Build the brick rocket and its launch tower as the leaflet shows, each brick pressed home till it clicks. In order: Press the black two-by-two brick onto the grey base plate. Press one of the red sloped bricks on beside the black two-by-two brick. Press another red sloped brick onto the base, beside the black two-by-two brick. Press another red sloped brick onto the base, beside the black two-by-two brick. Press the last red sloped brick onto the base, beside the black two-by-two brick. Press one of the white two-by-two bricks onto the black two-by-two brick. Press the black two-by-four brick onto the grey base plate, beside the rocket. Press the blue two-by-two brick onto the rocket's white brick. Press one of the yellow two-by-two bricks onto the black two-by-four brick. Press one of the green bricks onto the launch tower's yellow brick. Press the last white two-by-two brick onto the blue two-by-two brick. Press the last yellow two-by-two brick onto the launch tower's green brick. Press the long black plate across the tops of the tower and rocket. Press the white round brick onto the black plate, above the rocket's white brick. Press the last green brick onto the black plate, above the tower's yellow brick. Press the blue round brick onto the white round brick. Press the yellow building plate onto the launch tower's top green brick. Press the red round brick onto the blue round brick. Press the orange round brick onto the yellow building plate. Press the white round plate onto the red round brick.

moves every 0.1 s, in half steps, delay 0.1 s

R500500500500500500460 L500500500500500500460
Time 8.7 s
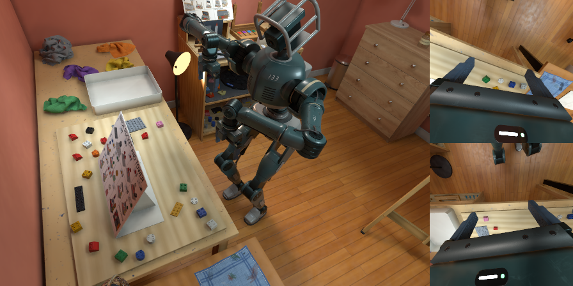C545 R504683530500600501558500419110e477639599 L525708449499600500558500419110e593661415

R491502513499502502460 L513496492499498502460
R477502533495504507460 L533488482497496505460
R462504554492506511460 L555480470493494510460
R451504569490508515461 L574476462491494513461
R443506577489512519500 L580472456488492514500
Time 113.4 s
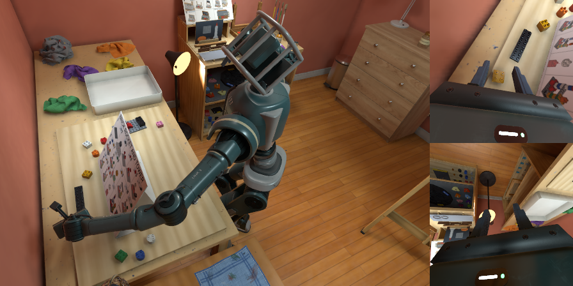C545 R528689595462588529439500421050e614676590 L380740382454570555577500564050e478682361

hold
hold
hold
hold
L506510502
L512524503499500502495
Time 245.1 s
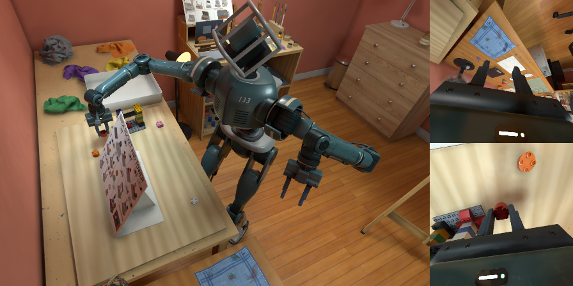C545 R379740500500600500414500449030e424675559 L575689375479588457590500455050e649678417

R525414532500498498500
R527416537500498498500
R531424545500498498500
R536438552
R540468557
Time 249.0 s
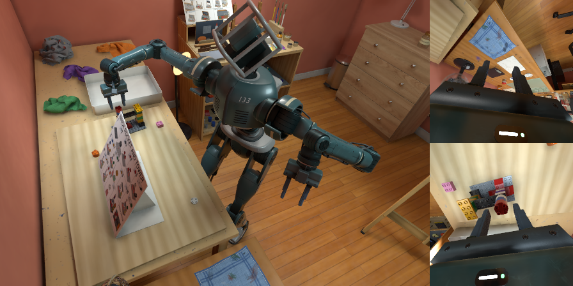C545 R395715521500600500416501445050e439667582 L575689375479588457590500455050e649678417

R490486409493482495500
R487508403493480495500
R480526406491478494500e457508428
R469542412491476493500e461504427
R461552425491476493500e469512426
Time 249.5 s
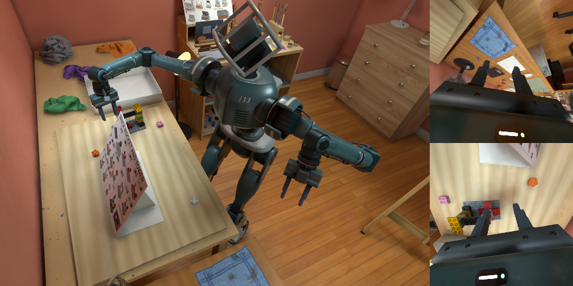C545 R391716496507600494428501430050e427670565 L575689375479588457590500455050e649678417

R456562434491476493500
R452568442491478493500
R449572450493480495500
R452568456495482495500
R459564463495484495500
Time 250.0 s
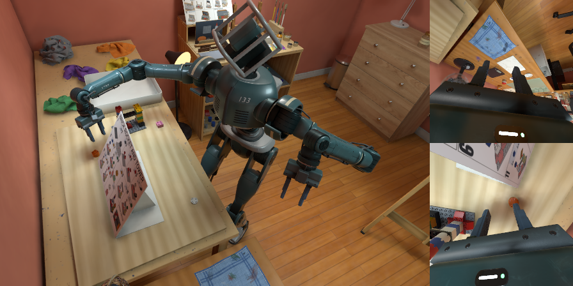C545 R379733480517598490444501417050e420676544 L575689375479588457590500455050e649678417

R471554475496490497500
R482542487
R489522494500498502500
R496508499
hold
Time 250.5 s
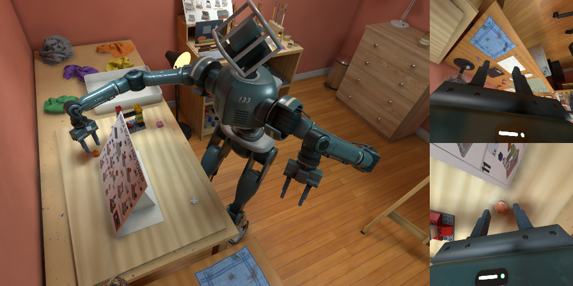C545 R373744474520597489450500413050e419681529 L575689375479588457590500455050e649678417

hold
R502518502
R504534503502500500496
R504540503
R502536500500500500495
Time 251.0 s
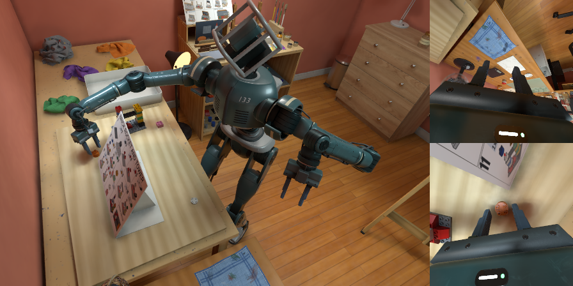C545 R374748475519598490450501413046e420682529 L575689375479588457590500455050e649678417

R500526500
R500512500
R500504500
hold
R500500500500500500460
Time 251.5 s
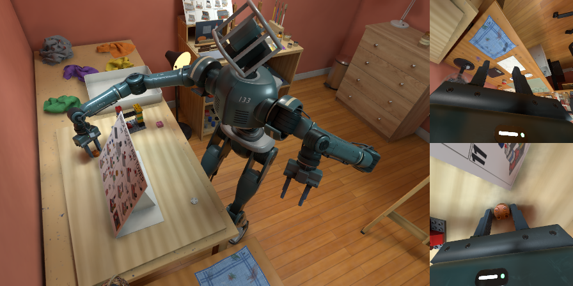C545 R374753475520597489450500413040e420685528 L575689375479588457590500455050e649678417

hold
hold
hold
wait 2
R502474502500502500500
R505444509500504500500
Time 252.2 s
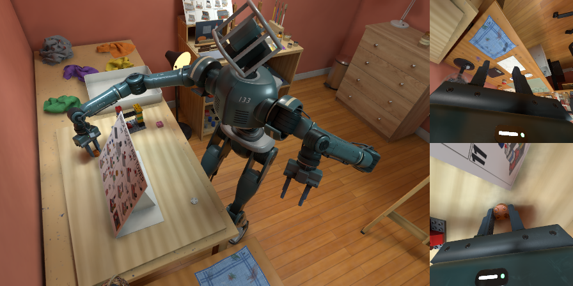C545 R374753475520597489450500413030e420685528 L575689375479588457590500455050e649678417

R512422526500508500500
R520412542500510500500
R526410553500512498500
R529412557500516498500
R531418560500516498500
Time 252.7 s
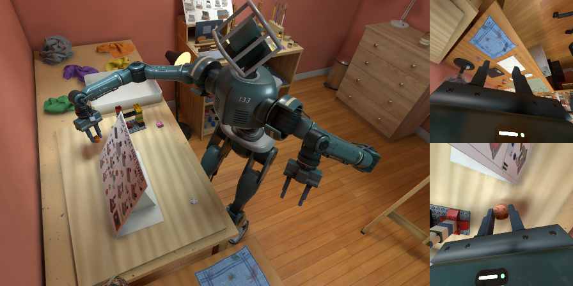C545 R378733483518598488443500418030e420677544 L575689375479588457590500455050e649678417

R536422564498516498500
R542426569498516498500
R545434572500516498500
R549444575500518498500
R554452579500518498500
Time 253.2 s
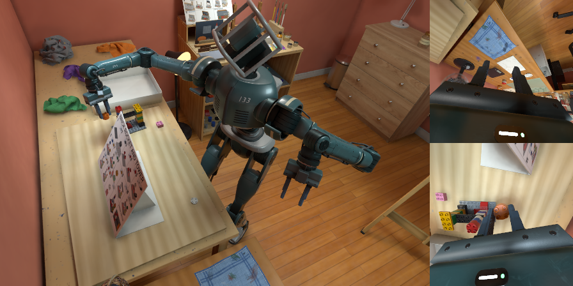C545 R388712501516598485431500427030e427670566 L575689375479588457590500455050e649678417

R560462580500516498500
R564476583500516498500
R564500581500516498500e575496579
R565524575500514498500e582500572
R559546562498512498500e581498561
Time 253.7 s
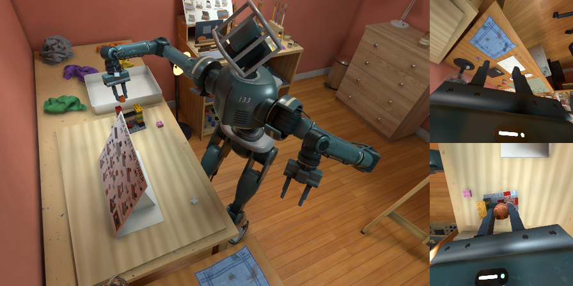C545 R404704523513598483420500439030e445666588 L575689375479588457589500455050e649678417

R549558550500510498500e570492545
R533556534500506498500e550496530
R519546519
R509534509
R502524502
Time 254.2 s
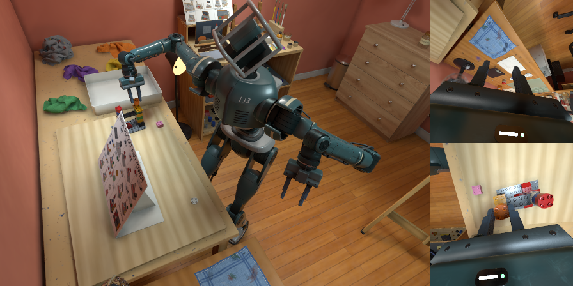C545 R415718535513597481416500446030e461666599 L575689375479588457590500455050e649678416

R500514500
hold
hold
hold
R498500500
R498502500502500500500
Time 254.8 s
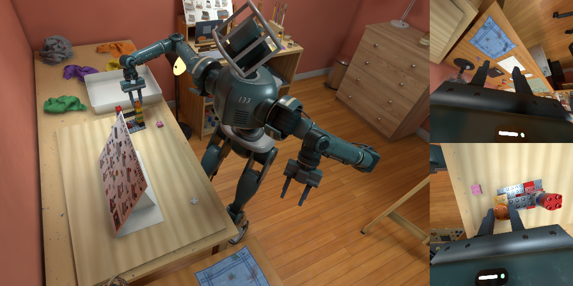C545 R416721535513597481416500445030e461665599 L575689375479588457590500455050e649678417

R498506500
R500508498
R500508500
R500508500
R500512500
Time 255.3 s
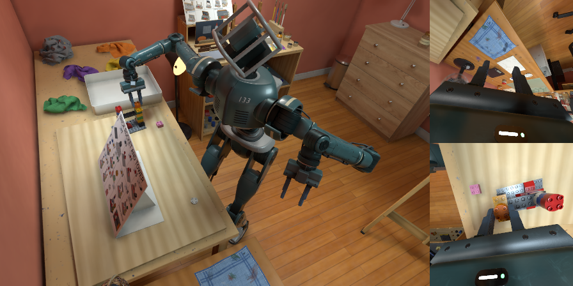C545 R416723535513598482416501445030e460665599 L575689375479588457590500455050e649678417

R500514500
R502514500
R502516500502500498500
hold
hold
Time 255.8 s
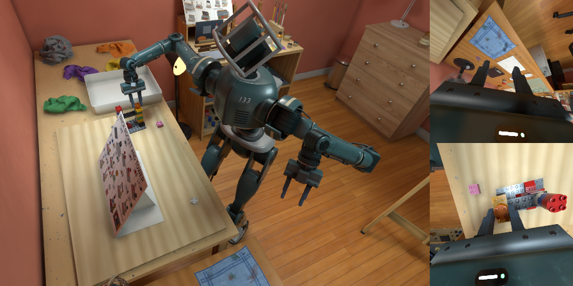C545 R416724535513598482416501445030e460665599 L575689375479588457590500455050e649678417

R502506500
R500502500500500500500
R500500500
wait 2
R500500500500500500513
hold
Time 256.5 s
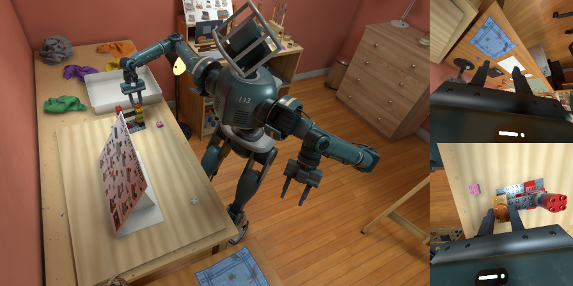C545 R416724535513598482416501445030e460665599 L575689375479588457590500455050e649678417

hold
hold
R500486500
R500460500
R511458480504494501506
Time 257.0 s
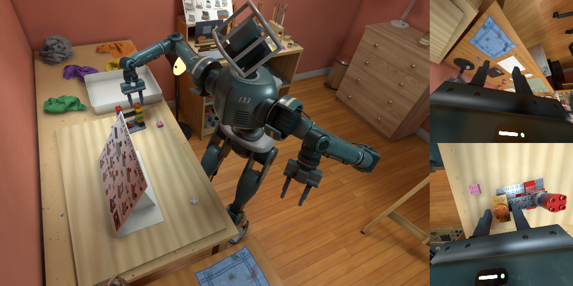C545 R416723535513598482416501445043e460665599 L575689375479588457590500455050e649678417

R531480446508482503500e465508480
R545498418510478504500
R551504409508480503500
R551506407506482503500
R553506407504482501500
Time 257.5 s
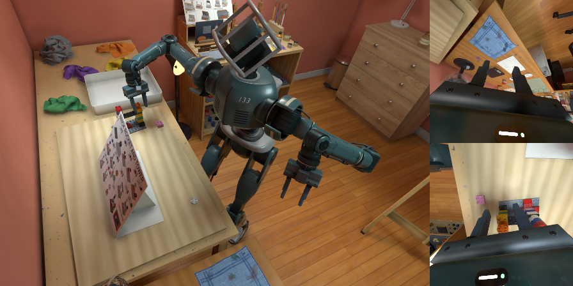C545 R424718519512599490424502435049e450666593 L575689375479588457590500455050e649678417

R553504405502484500500
R555502407502484502500
R555498407504482503500
R555496407504482501500e432512394
R557496408502482500500e443504384
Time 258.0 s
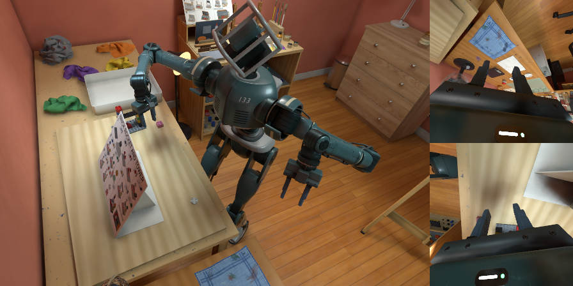C545 R439719494511599496436504423049e430670571 L575689375479588457590500455050e649678417

R557496408502482502500e454508379
R557494410502482502500e465508375
R559494410502480500500e478502369
R561492410502478500500
R560492412502476502500
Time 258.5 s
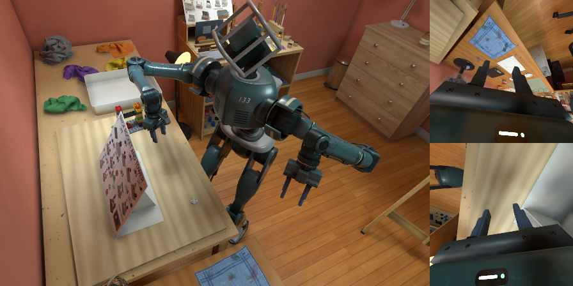C545 R454717469510599501451506413049e419671537 L575689375479588457590500455050e649678416

R562494413500474502500
R564498413500474502500
R564504415500474502500
R564512415500472502500
R564524417497470504500
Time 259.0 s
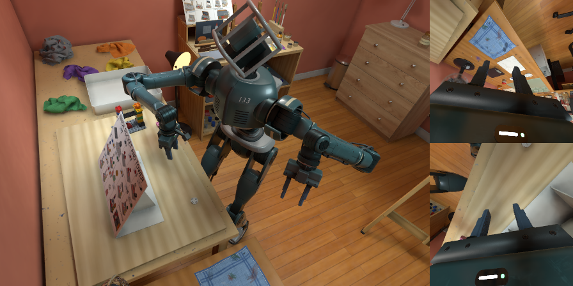C545 R472716445508600504473506404049e423671503 L575689375479588457590500455050e649678416

R561538422497470504500
R556554428497472504500
R551568433495474503500
R544576440493476503500
R536576449493480503500
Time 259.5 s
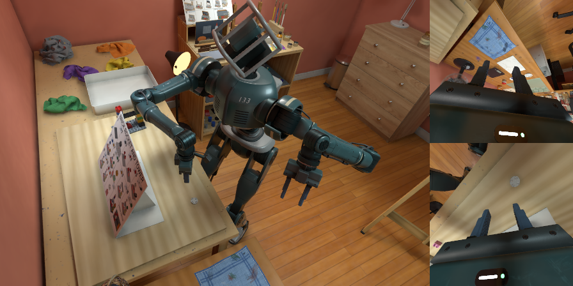C545 R488728424503600505499505400049e438676479 L575689375479588457590500455050e649678416

R527570460493486503500
R517556472493490503500
R509538483496494501500
hold
hold
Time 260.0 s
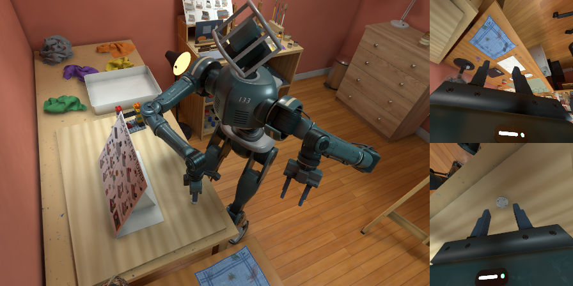C545 R495744415500600501512501401049e447683472 L575689375479588457590500455050e649678416

hold
hold
R498524500
R498544502500500502496
R500546502
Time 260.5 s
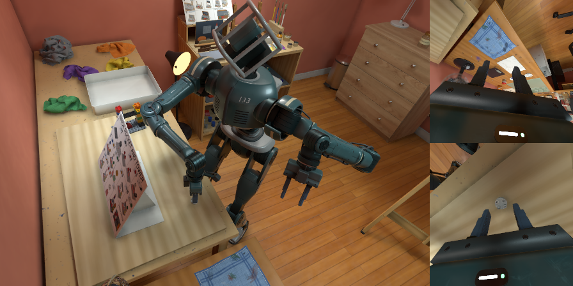C545 R494746415500600500512500401049e447684472 L575689375479588457590500455050e649678416

R500536500500500500494
R500526500
R500514500
R500506500
hold
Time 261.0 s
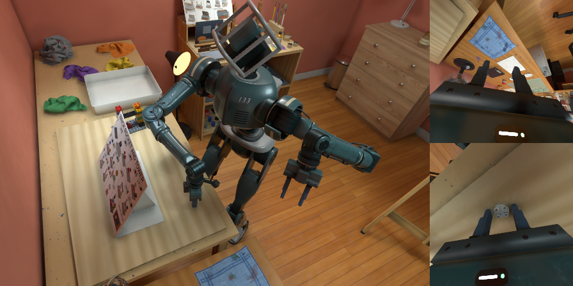C545 R495755415500600500512500401043e448688472 L575689375479588457590500455050e649678416

R498502500500500500460
R498502500500500500460
R500502500500500500465
hold
hold
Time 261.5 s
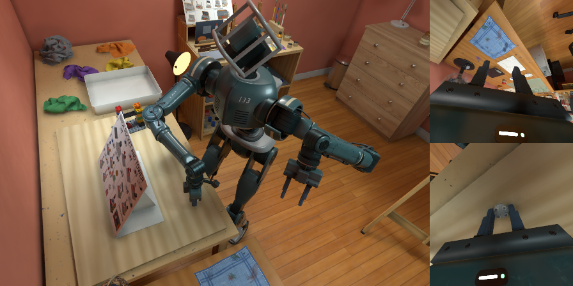C545 R494755415500600500512500401031e448688472 L575689375479588457590500455050e649678417

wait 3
R496476501500502502500
R491448505501506504500
R479422515501512506500
R470412526501518506500
R462412539501522506500
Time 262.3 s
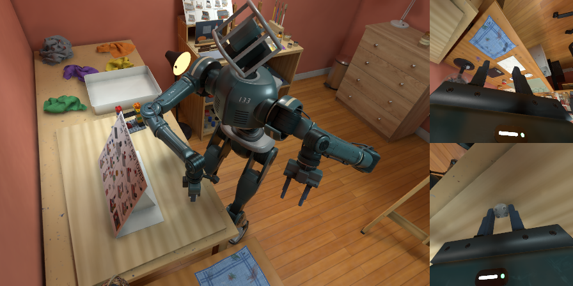C545 R492745416497600501507501400031e445683473 L575689375479588457590500455050e649678416

R458418548501522504500
R453426553501522504500
R450432561501522504500
R449440569500522502500
R448446573500522502500
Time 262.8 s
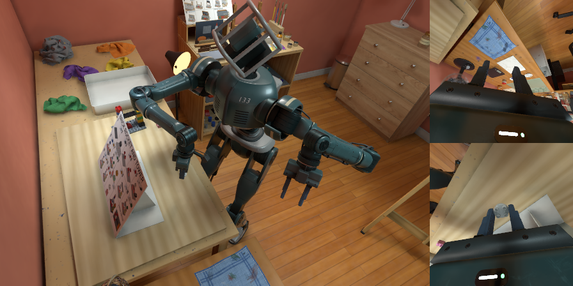C545 R480724429492600501486500401031e434671484 L575689375479588457589500455050e649678417

R445454576500524502500
R443460578500522500500
R441466580500522500500
R440470584500522500500e470482603
R441478582500522500500
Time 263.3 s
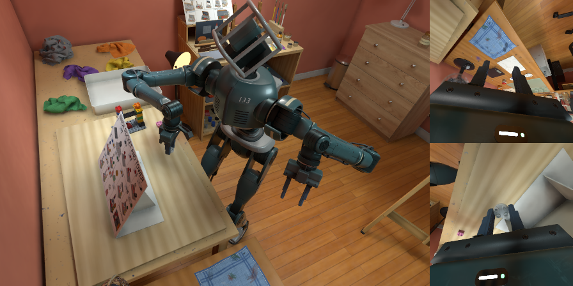C545 R465711450492600501466498406031e422666507 L575689375479588457589500455050e649678417

R436482583500520500500
R436488583500520500500
R435490581500520500500
R433494581500520500500
R433496581498520500500
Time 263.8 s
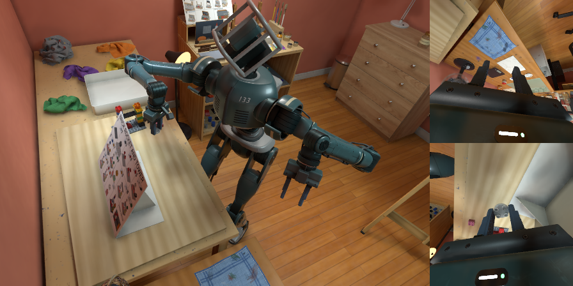C545 R448707473492600502448497415031e419665538 L575689375479588457589500455050e650678417

R431500578498518500500
R429502576500518500500
R428504574500518500500
R426506573498518498500
R426508571498518498500
